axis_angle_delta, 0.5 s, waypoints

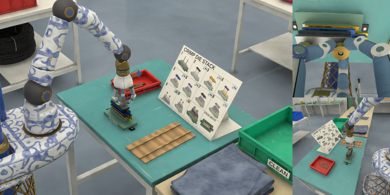R 454 -27 121, 1 0 -100, -48 -88 0, 20, tips 0 -18 145, 16 4 144, -14 13 145. Base. Camera -521 -1468 1279, 51 66 -55, 80 -60 1

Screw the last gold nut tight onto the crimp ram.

position: 0.0 0.0 1.0; rotation: -0.03 0.04 1.00 1.5; gripper: 0.7; thumb: 0.0 -0.1 0.0; index: 0.0 0.1 0.0; middle: -0.1 -0.1 0.1
base: 0.0 0.1 0.0
